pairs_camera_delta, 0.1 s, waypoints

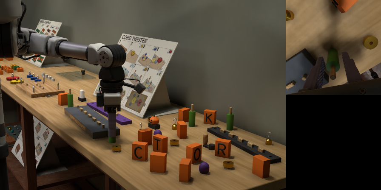R -92 106 1268, -1 97 23, 10 23 -97, 34. Base. Camera 434, 0 -97 -23

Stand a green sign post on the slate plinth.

position x=+0 y=+3 z=+1 rotation rx=+0.0 ry=+0.0 rz=-0.1 | base forward=-1 left=+0 turn_left=+0.0
